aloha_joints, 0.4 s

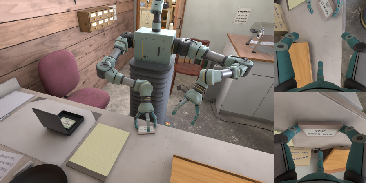R joints 77 6 -104 98 61 -82 45, 526 104 33, 53 24 -81, 1 96 29, 111, tips 0 -65 147, 55 33 146, -53 31 147. L joints 72 73 -75 123 -120 66 -126, 485 281 159, 44 -37 -82, -87 -41 -28, 126, tips 0 71 147, 61 -35 147, -62 -36 146. Torso joints 321. Camera 1133 247 722, -78 -26 -57, -33 94 2
[1.263, 1.268, -1.310, 2.140, -2.099, 1.158, -2.207, 0.88, 0.000, 0.071, 0.147, 0.061, -0.035, 0.147, -0.062, -0.036, 0.146, 1.338, 0.103, -1.807, 1.717, 1.069, -1.432, 0.792, 0.78, 0.000, -0.065, 0.147, 0.055, 0.033, 0.146, -0.053, 0.031, 0.147, 0.321]

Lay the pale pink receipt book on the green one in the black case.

[1.263, 1.267, -1.310, 2.139, -2.099, 1.159, -2.207, 0.88, 0.000, 0.071, 0.147, 0.061, -0.035, 0.147, -0.062, -0.036, 0.146, 1.333, 0.107, -1.807, 1.718, 1.057, -1.416, 0.781, 0.67, 0.000, -0.061, 0.148, 0.043, 0.025, 0.147, -0.042, 0.024, 0.147, 0.321]
